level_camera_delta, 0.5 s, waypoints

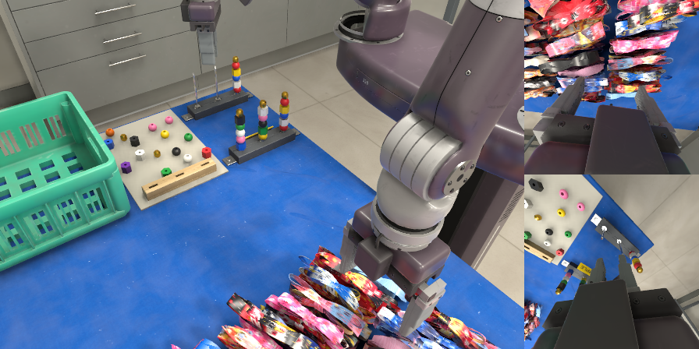R -113 417 831, 0 100 1, 6 -1 100, 27. L 147 459 279, 0 100 0, -56 0 83, 94. Base. Camera 566, 0 68 73, 100 0 0

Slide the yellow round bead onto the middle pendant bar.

R401591396499432500500 L500500500 B500500500
